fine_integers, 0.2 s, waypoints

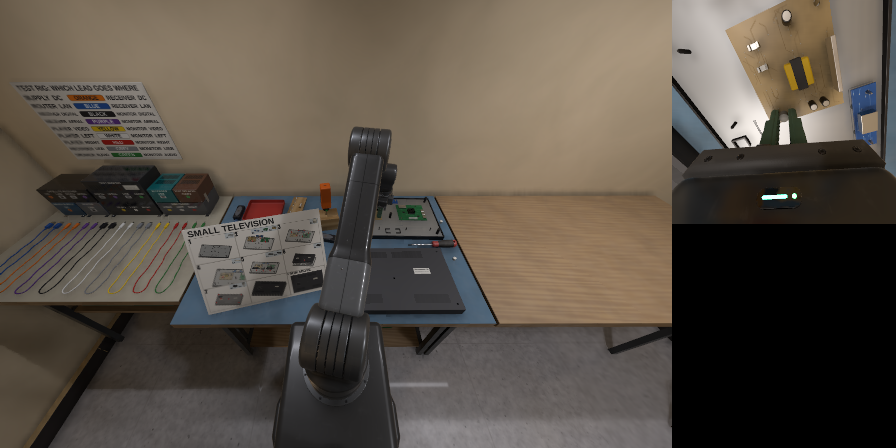R 697 -206 38, 0 1 -100, 96 -28 0, 12. Base. Head 0 45. Camera -85 -1 757, 71 0 -71, 0 -100 0
69696,-20605,3839,-25109,-18820,-74,1222,0,0,0,10,7852

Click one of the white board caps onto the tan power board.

69698,-20648,3939,-25120,-18842,-44,2522,2,-4,-2,7,7852
